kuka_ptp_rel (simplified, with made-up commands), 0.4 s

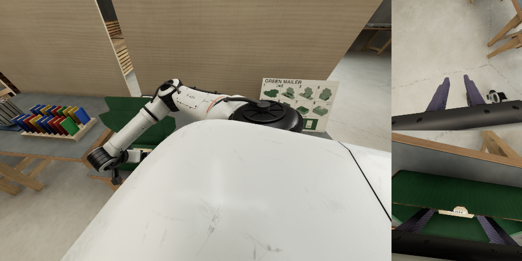R joints 75 39 -106 93 -132 95 -42, 496 -355 814, 18 -62 -77, 96 28 0, 118. L joints 146 77 -114 126 -74 98 -128, 368 328 1135, 28 0 -96, 6 -100 1, 40. Torso joints 387. Base. Head -70 44. Camera 98 -77 1359, 24 -67 -70, -94 -34 0

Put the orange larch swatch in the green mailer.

R: PTP_REL {A1 8.18, A2 8.39, A3 4.16, A4 16.35, A5 6.12, A6 8.68, A7 -0.77}
R: GRIP(127.7)
